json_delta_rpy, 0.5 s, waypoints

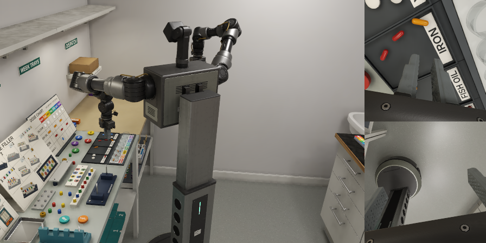R 484 -446 1287, 0 0 -100, 0 -100 0, 110. L 511 220 954, 0 0 -100, -98 -19 0, 18. Base. Camera -1284 973 1932, 73 -55 -41, -58 -81 5

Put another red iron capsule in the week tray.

{"right": {"position": {"x": -0.4, "y": -0.6, "z": -0.1}}, "left": {"position": {"x": 58.2, "y": 30.5, "z": -3.9}, "rotation": {"roll": 0.2, "pitch": -0.3, "yaw": -18.3}}, "base": {"forward": -0.5, "left": 0.0, "turn_left": 0.0}}
